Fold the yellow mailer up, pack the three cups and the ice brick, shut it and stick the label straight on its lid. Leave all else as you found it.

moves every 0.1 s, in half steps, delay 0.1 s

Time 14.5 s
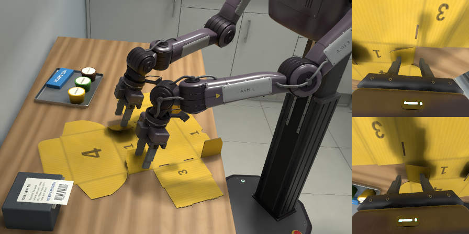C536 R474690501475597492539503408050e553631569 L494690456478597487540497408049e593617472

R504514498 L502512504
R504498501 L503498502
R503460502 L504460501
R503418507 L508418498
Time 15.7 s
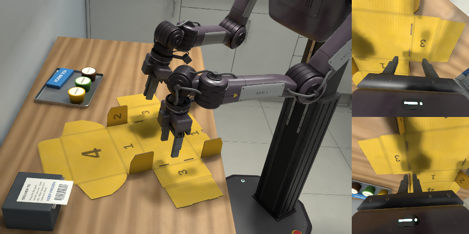C536 R500670515479598493540502408010e570639587 L515682461497600499540500408079e602626478

R597500549504500491500 L507570500
R598500551504500491500 L507538500
R600500552502500489500 L508522503
R596506551502500489500 L509530504
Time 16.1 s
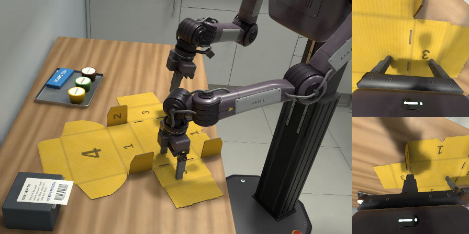C536 R520670526485599495540501408000e585639599 L516694461500600500540500408104e601624476

R576532541504500491500
R553562528504500491500 L511532505
R530586513503500492500
R511592502
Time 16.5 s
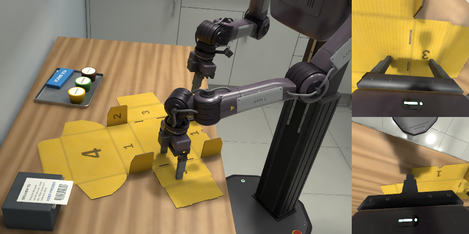C536 R535677533491600496540500408000e593637606 L516694461499600500540500408104e601624475

R501560498501500498500
R498520499
R498500499
hold
